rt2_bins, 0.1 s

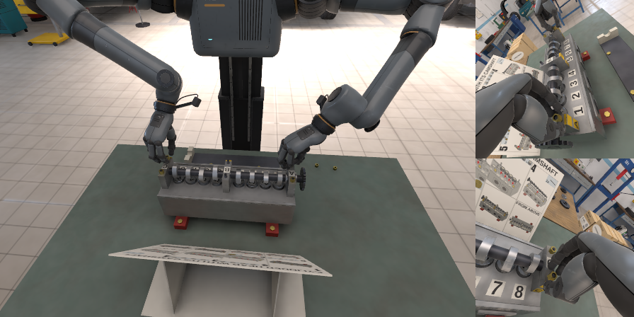R 389 -194 195, 1 0 -100, 94 -33 1, 19, tips 17 29 123, 25 64 125, 6 64 125, -13 40 67. L 388 194 197, -1 0 -100, -35 94 1, 19, tips 16 -29 123, 25 -65 125, 6 -64 124, -13 -40 66. Base. Camera 912 87 704, -72 -8 -69, -9 100 -2

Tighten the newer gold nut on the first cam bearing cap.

0 128 128 128 128 128 145 204 128 128 128 128 128 128 128 128 128 128 128 128 128 128 128 127 128 146 204 128 128 128 128 128 128 128 128 128 128 128 128 128 128 128
